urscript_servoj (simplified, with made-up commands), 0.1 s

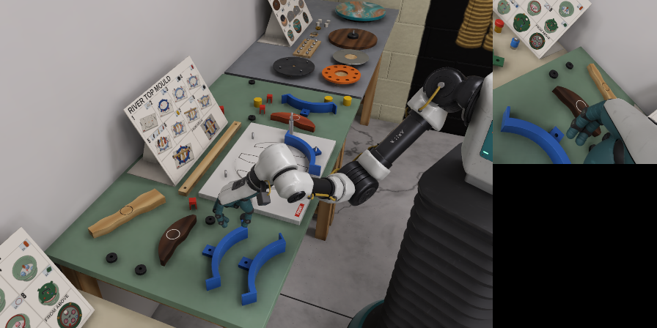R joints 35 17 91 -12 -99 42, 540 -412 148, -1 1 -100, 61 -79 -1, 34, tips 15 22 124, 24 71 125, 6 71 125, -10 41 66, -21 39 60. Torso joints 371. Base. Camera 1064 210 970, -53 -58 -61, -74 68 -1
servoj([0.6053, 0.2887, 1.5910, -0.2074, -1.7313, 0.7250])
rq_move(164)
set_thumb([0.015, 0.022, 0.124])
set_index([0.024, 0.071, 0.125])
set_middle([0.006, 0.071, 0.125])
set_ring([-0.010, 0.041, 0.066])
set_little([-0.021, 0.039, 0.060])
set_torso([0.371])
set_base([0.000, 0.000, 0.0000])

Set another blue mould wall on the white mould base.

servoj([0.6740, 0.2899, 1.3427, -0.2936, -1.6257, 0.8875])
